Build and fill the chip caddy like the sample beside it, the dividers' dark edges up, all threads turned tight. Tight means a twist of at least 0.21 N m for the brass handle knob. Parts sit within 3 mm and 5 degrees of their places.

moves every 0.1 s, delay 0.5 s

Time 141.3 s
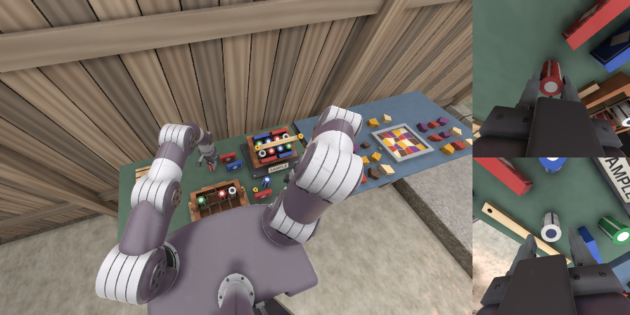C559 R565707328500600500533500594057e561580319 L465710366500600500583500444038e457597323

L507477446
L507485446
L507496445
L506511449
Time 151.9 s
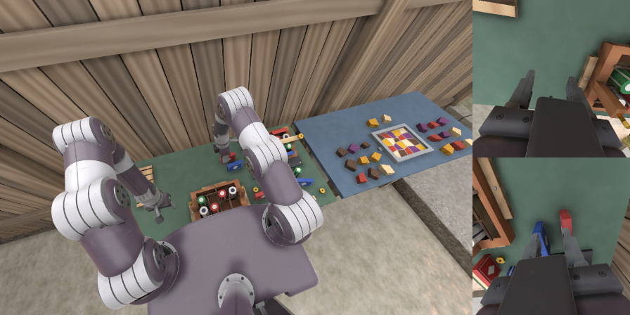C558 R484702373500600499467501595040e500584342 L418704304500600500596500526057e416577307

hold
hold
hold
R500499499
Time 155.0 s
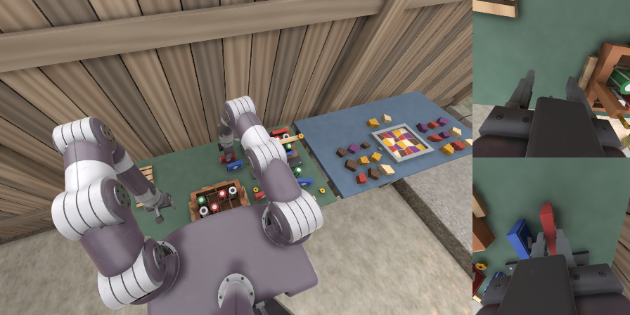C559 R487710379500600501469500595019e503592345 L418704303500600500596500526057e416577307

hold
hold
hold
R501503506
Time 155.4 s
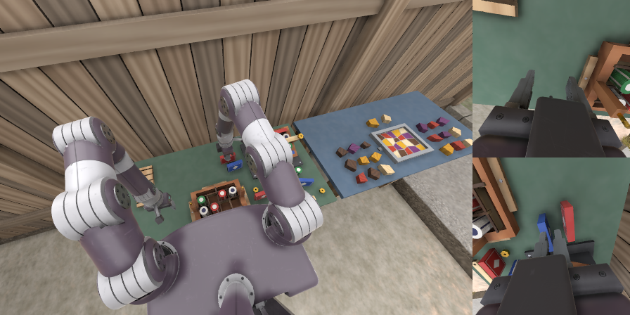C558 R487696367500600501469499595012e502576339 L418704304500600500596500526057e416577308

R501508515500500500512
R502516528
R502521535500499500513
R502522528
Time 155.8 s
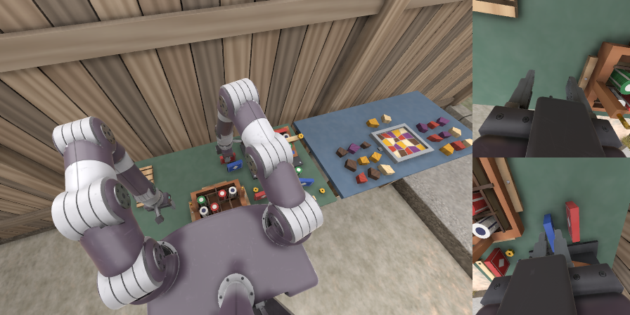C558 R487696365500600500469500595014e501575338 L418704304500600500596500526057e416577307

R502518516
R501510506
hold
hold
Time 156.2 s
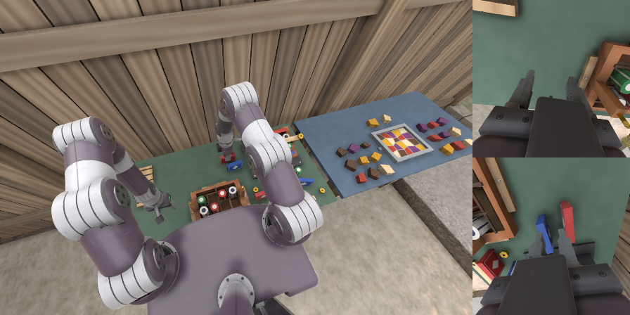C558 R487699372500600500469500595026e502580342 L418704304500600500596500526057e416577308

hold
R500503499
R500508500
R500513499
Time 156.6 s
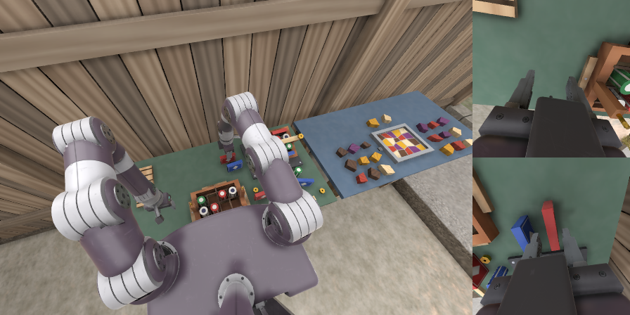C559 R488707380500600499468501595039e503590345 L418704303500600500596500526057e416577307

R500516499
R500514499
R500510500
R501506499
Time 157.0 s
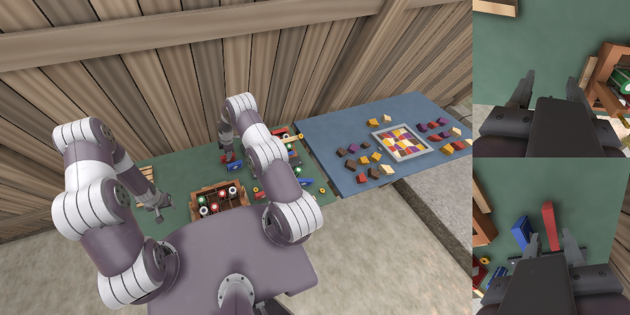C558 R488708380500600500468500595039e503591346 L418704304500600500596500526057e416577307

R501504499
R501502499
hold
hold
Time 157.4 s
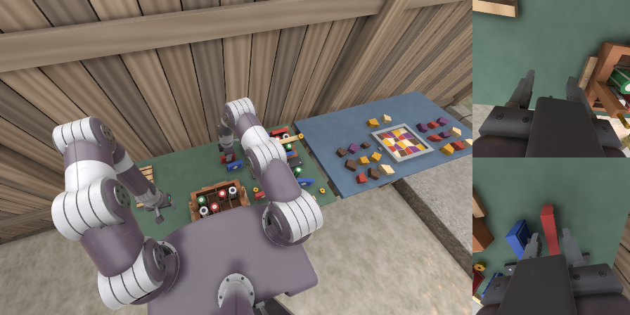C558 R487714380500600500468500595039e503596346 L418704303500600500596500526057e416577307

R500499499500500500476
R500500499
hold
hold
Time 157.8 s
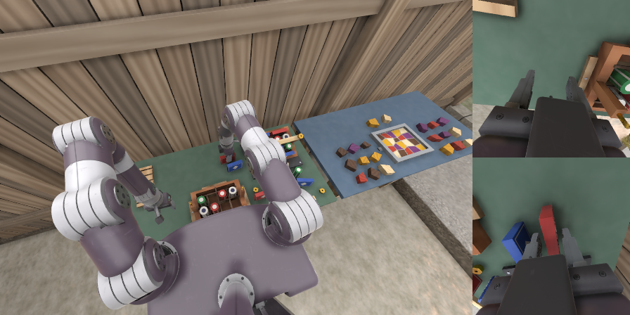C558 R487716380500600500468500595039e503599347 L418704303500600500596500526057e416577307

hold
R501500499500500500494
hold
hold
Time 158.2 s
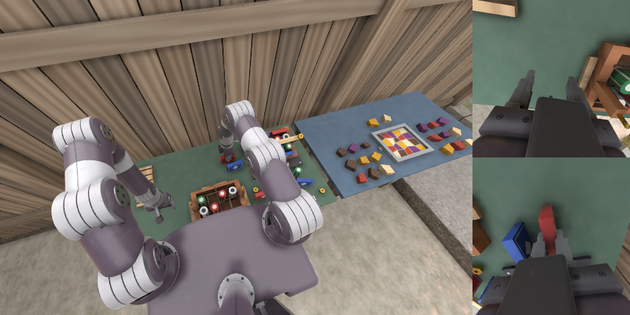C558 R487716380500600500468500595018e503599347 L418704303500600500596500526057e416577307

R501493498
R501483495
R500469489
R500460481
R500458474
R500463468
R499478459
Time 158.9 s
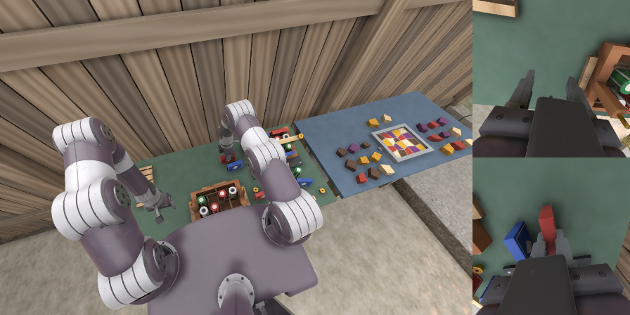C558 R488715379500600500468500595018e503598347 L418704303500600500596500526057e416577307

R499491452
R499500447
R499503446
R499506447499501501500
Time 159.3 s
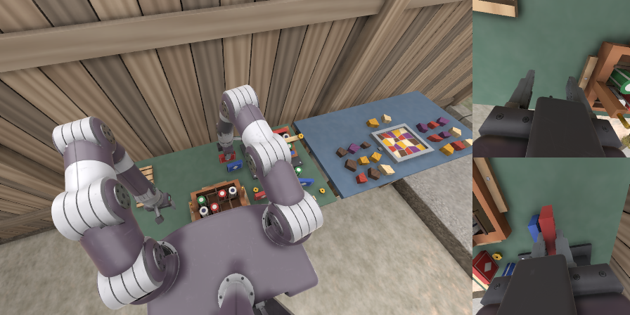C558 R487699371500600501468499595018e502582342 L418704303500600500596500526057e416577307

R499509453
R500511467
R500512481500500500500
R500508493
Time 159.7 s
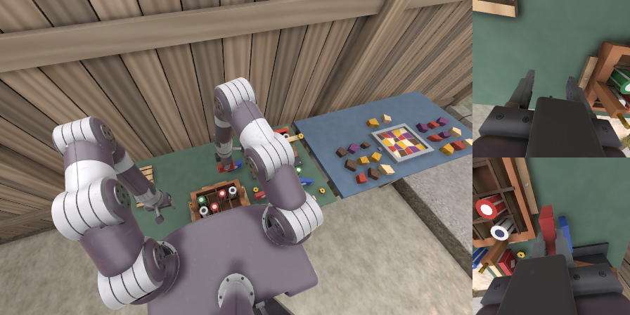C558 R487696352501600500468500595018e499572335 L418704304500600500596500526057e416577307

hold
hold
hold
hold
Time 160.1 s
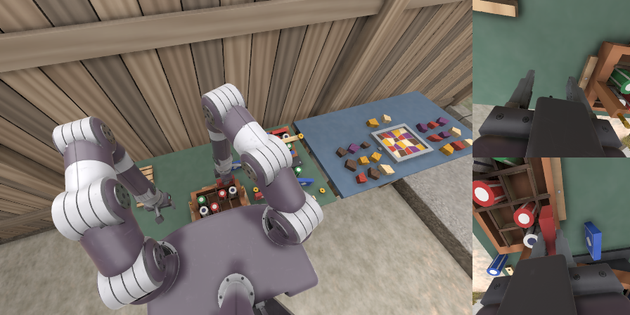C558 R487700336500600500469500595018e492573330 L418704304500600500596500526057e416577308

R500500499499500500500
R500502500
R500503500
R500503500500500500500
R500502499
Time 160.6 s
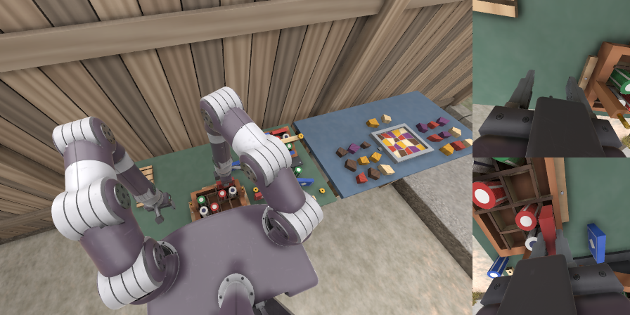C558 R487702335500600500469500595018e491575329 L418704304500600500596500526057e416577307

R501502499
R501502499
R501503499
R501503499
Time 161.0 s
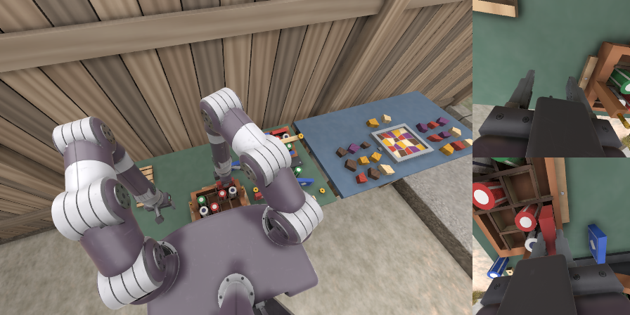C558 R486703335501600499469501595018e491576329 L418704304500600500596500526057e416577307

R501502499
R501503499
R501504499
R501505499
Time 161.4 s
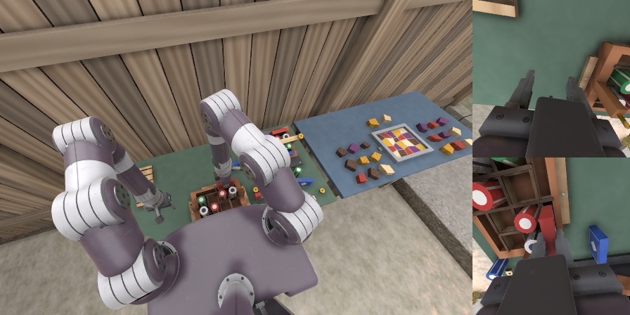C558 R486704335501600499469501595018e490577330 L418704304500600500596500526057e416577307

R501504499
R501505499
R501505499
R501505499
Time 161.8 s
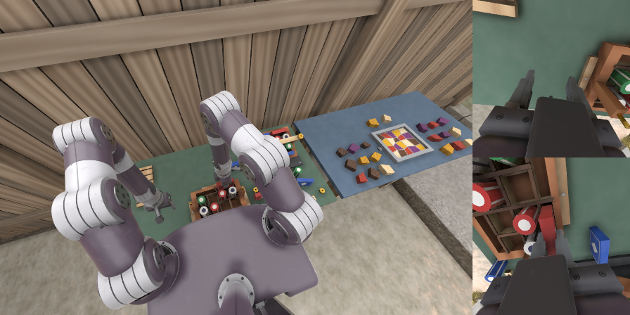C558 R486706335501600499469501595018e490578330 L418704304500600500596500526057e416577307

R500504499
R501504499
R501505499
R501505499
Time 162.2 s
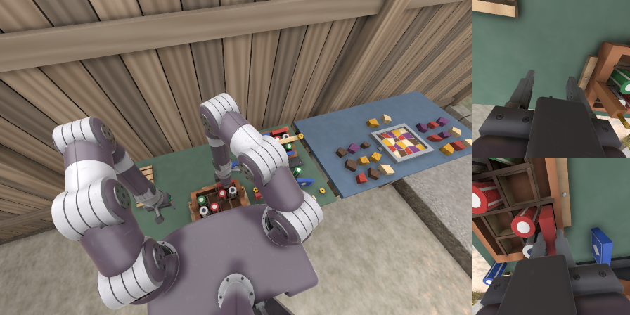C558 R486708334501600499469501595018e489581331 L418704304500600500596500526057e416577307

R500505499500500500510
R501503500500500500505
hold
R501499499
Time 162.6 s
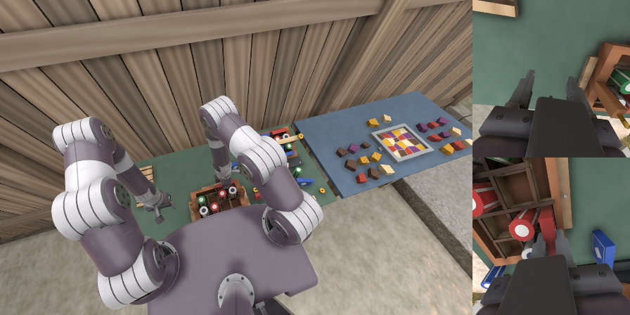C558 R486710334501600499469501595018e489583331 L418704304500600500596500526057e416577307

hold
hold
hold
R501492499
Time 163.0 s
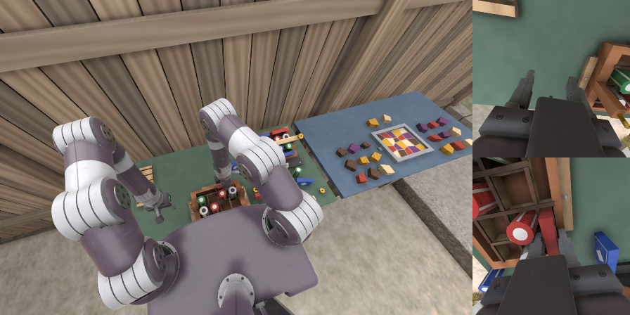C558 R486713334501600499469501595023e488585332 L418704304500600500596500526057e416577307

R501483500
R502470501501501501500
R505463502501503501500
R514468507500511500500e521471495 Le500500501
R524481512500521500517
R535492518500530500500
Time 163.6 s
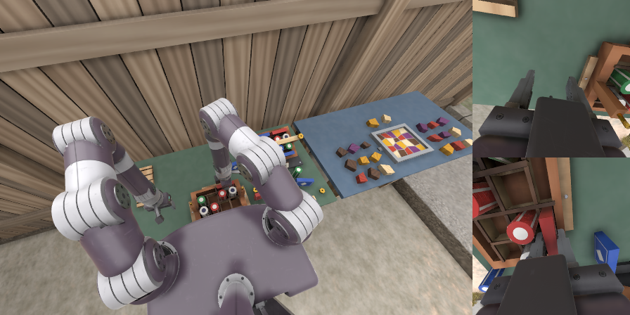C558 R486712334501600499469501595023e489584332 L418704304500600500596500526057e416577307

R543497520499535500532
R547501518499538500500
R548503514500538500500
R548505507501538500500
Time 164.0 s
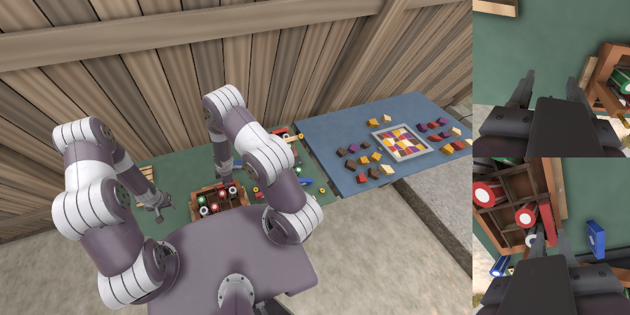C558 R489699336500600500475500597023e494572329 L418704304500600500596500526057e416577308

R549506502501538500500
R549506496500538500500
R550507493500538501500
R547511490501536501500
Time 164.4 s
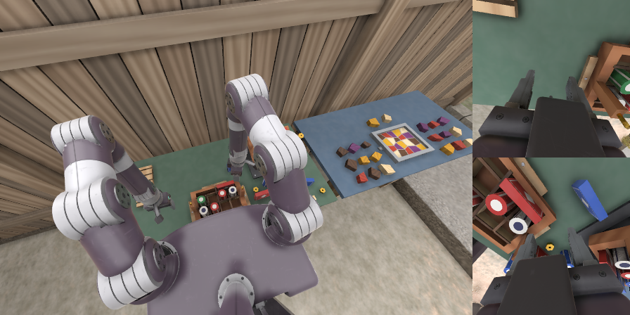C558 R504696344500600499522501598057e508569335 L418703304500600500596500526057e416576307

R543516489501533500500
R529517491500523500500
R515516496500512500500
R505510498
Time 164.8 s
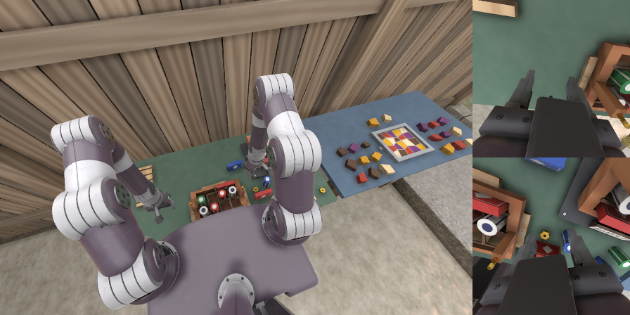C558 R524698346500600500570500572057e525571339 L418703304500600500596500526057e416576307

Re498507476
Re497503475
Re497503475
hold
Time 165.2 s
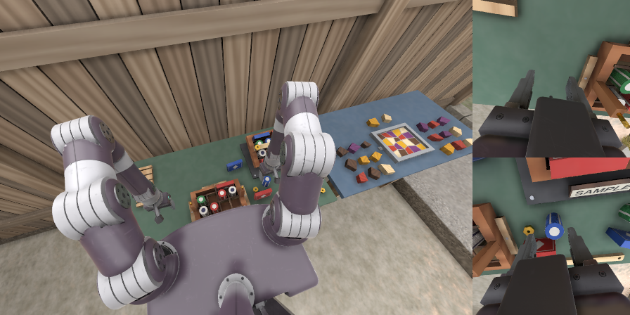C558 R540703343500600500594500535057e540576339 L418703304500600500596500526057e415576308

R500500499
hold
R499502499
R498506498
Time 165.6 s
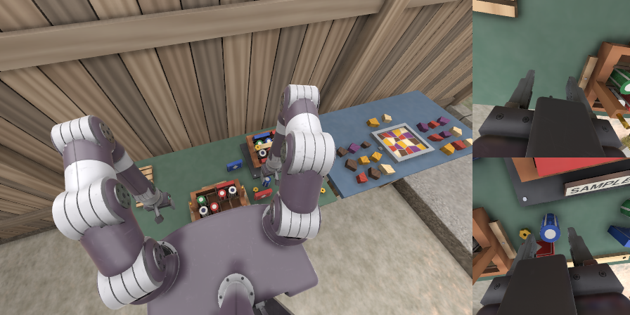C558 R541706343500600500595500531057e541579340 L418703304500600500596500526057e416576307

R499512498
R500515499
R500514500
R500510499
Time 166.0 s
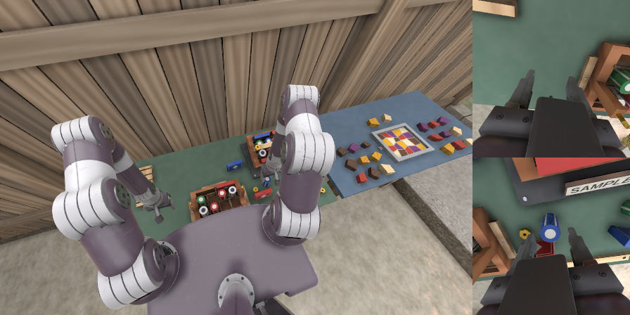C558 R541706343500600500595500531057e541579340 L418703304500600500596500526057e416576308

R500506499
R500504499500500500477
R500503499
hold
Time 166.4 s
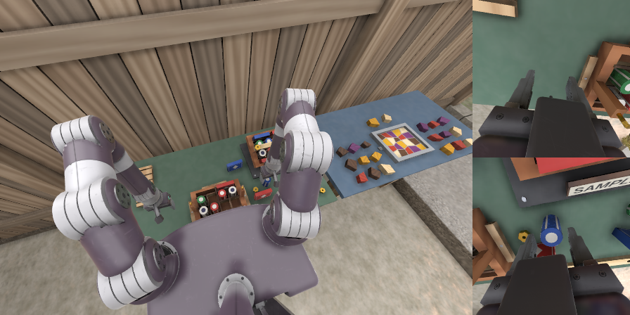C558 R541711343500600500595500531057e541583342 L418703304500600500596500526057e416576308

R500500499500500500494
hold
hold
hold
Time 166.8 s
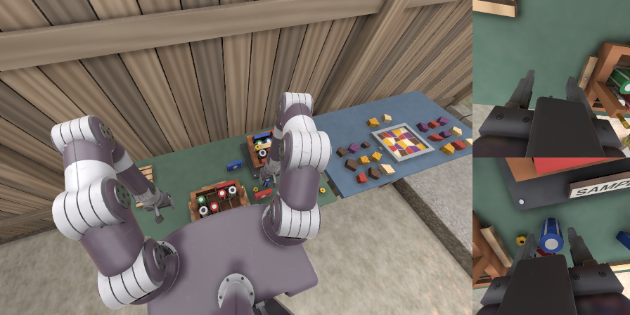C558 R541715343500600500595500531055e541587343 L418703304500600500596500526057e416576307

hold
R499493499
R496485499500501500500
R486473499500505500500
R474465497500509500500
R465462496500512500500
R460464495500513500500e465467486 Le500500499
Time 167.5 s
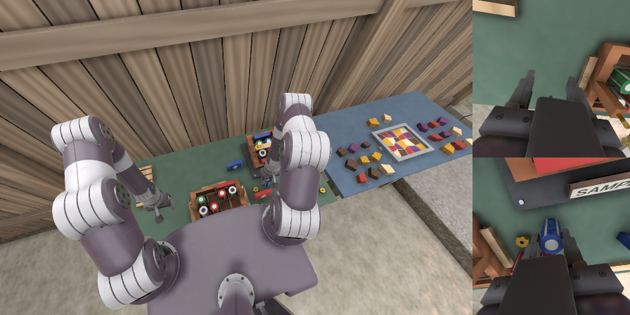C558 R541715343500600500595500531038e541587343 L418703304500600500596500526057e416576308

R459465493500514501500
R459465491500514501500
R461465488500514501500
R461465485500514501500e475472467
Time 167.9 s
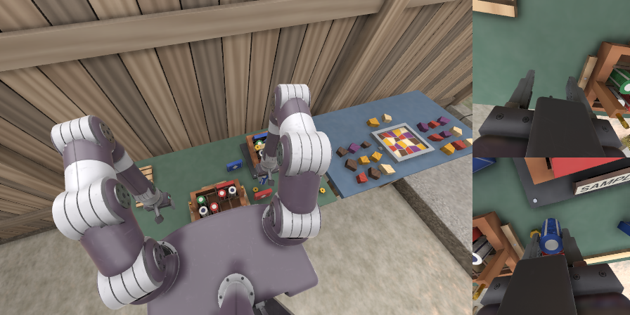C558 R533703342500600500597500523038e535578340 L418703304500600500596500526057e415576307

R461469479499515500500
R461476474499515500500
R464492468500516501500
R466508464500516501500
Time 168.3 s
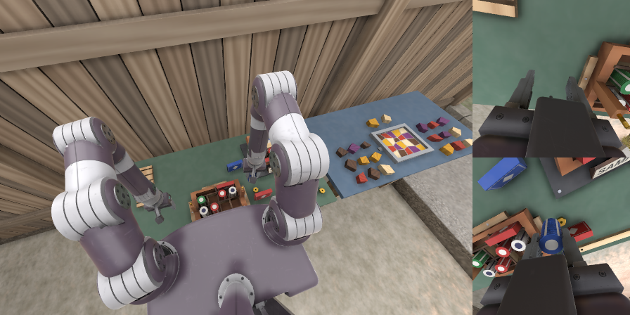C558 R517691339500600500600500503038e521565332 L418704304500600500596500526057e416577307

R472522464499515500500
R475530465500514500500e460528491
R480534468500512500500
R483534473500510501500
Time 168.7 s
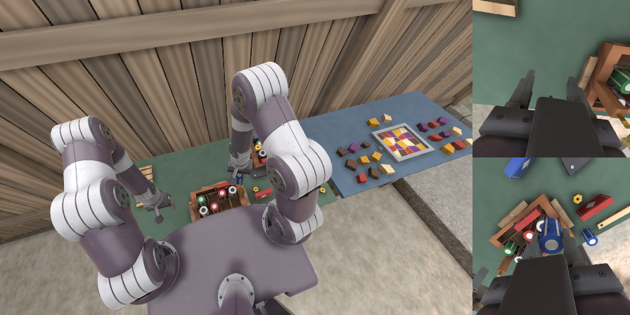C558 R501679331500600500598500482038e511554319 L418703304500600500596500526057e416576307

R491528481499506501500
R497520491500503501500
R500510497500501501500
R501503499
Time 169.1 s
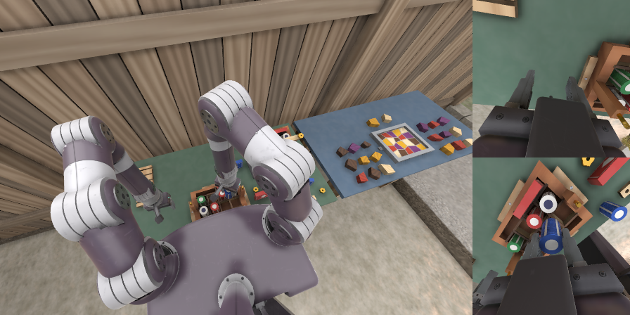C558 R491689316501600500592499462038e495560314 L418703304500600500596500526057e416576307

hold
hold
R502502499
R503506499
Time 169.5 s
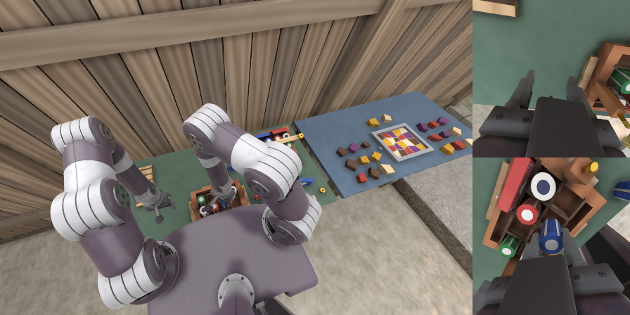C558 R487700310501600500589500455038e485572312 L418703304500600500596500526057e416576307

R503511499
R502514500
R501515500
R500514499500500500500
R500511499
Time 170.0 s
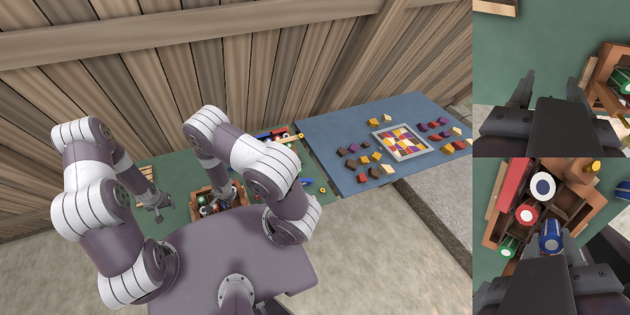C558 R487701310500600500589500455038e484574312 L418703304500600500596500526057e416576307

R501508499
R501506499
R501504499500500500510
R501501499500500500506
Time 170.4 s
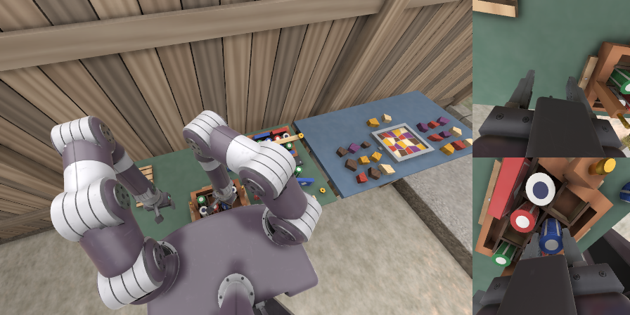C558 R488707310500600500589500455038e482580314 L418703304500600500596500526057e416576307

hold
hold
hold
hold
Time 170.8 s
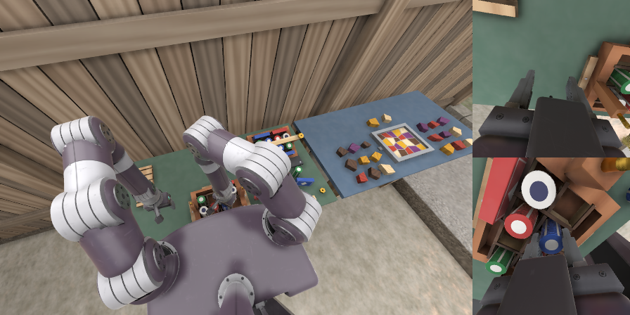C558 R488712310501600500589499455038e481585315 L418703304500600500596500526057e416576307

R501492500 L505494500500503500500
R501483500 L511488500500506500500
R502469502500499501500 L521478501500511500500
R504459506500496501506 L529470501500515500500
R509456517500490500500 L534465502500518500500
R514459528501485499507 L538465502500521500500
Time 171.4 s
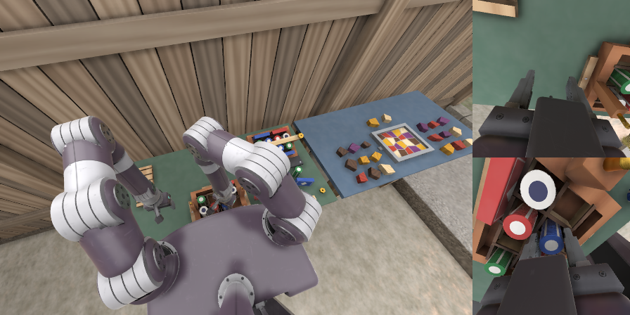C558 R488712310501600500589499455044e481585315 L418703304500600500596500526057e416576307

R516461535501482499500 L542472504500524500500
R517464537500480499500 L545480504500526500500
R518470540500478499500 L545489503500525500500
R520476543500476499500 L541495503500523499500
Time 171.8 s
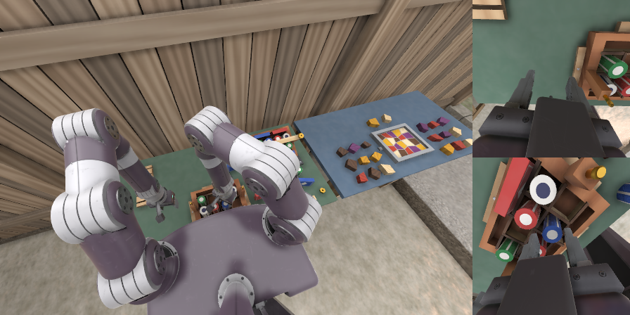C558 R488701311499600500590500457050e486573313 L426695305500600500599500512057e425568306

R520480546500475500500 L529502502500517499500
R521483547500474499500 L516507501500510500500
R521485548501474499500 L506507499
R521486547501474499500
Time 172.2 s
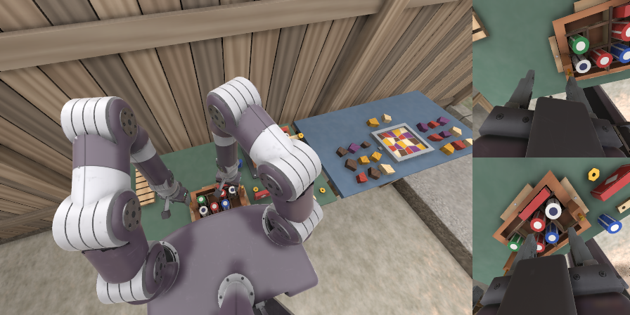C558 R493684324500600500598500480057e500558316 L442683306500600501598501479057e442557302

R519487544501476499500
R518489540501478499500
R513497528501484499500
R508505516501490499500
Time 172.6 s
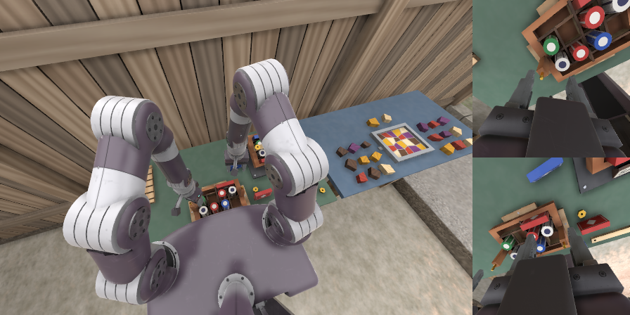C558 R500676343499600499599501515057e512553321 L455684307500600500590500456057e454557301

R503506506
hold
hold
hold
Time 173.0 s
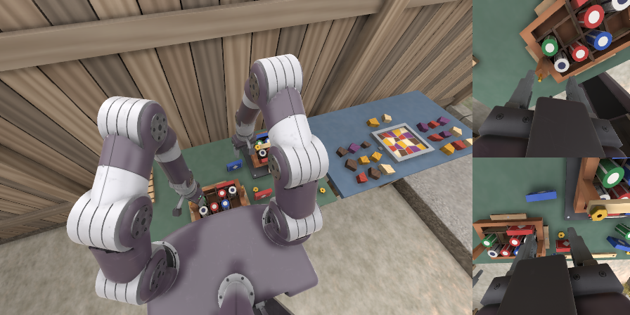C558 R508671361499600499588501547057e519554327 L455684307500600500589500455057e455558302

hold
hold
L499500499
L499500498
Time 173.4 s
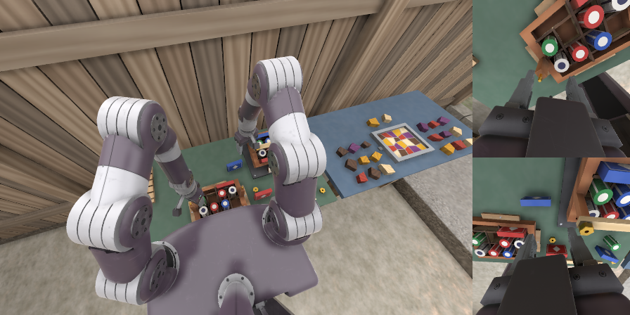C558 R510673366500600500584500555057e520556329 L455684307500600500589500455057e454558301

hold
R500499499
hold
hold
B497494500
